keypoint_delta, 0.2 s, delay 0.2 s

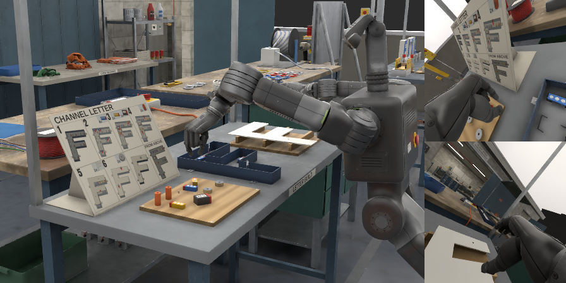R 289 406 2157, -42 77 48, -51 -64 58, 86, tips 15 -4 124, 21 98 125, 4 97 125, -12 98 122, -28 98 106. L -53 486 1707, -4 100 0, 90 4 44, 6, tips 15 -31 124, 16 -62 126, 6 -43 74, -10 -40 66, -21 -39 60. Base. Camera 566, 0 25 97, 100 -1 0

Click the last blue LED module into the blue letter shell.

R500501500502503497498498502t500500500i500500500m500500500r500500500l500500500 L490502402496501506507500479i499500499m499500500r500500500l500500499 B500500500
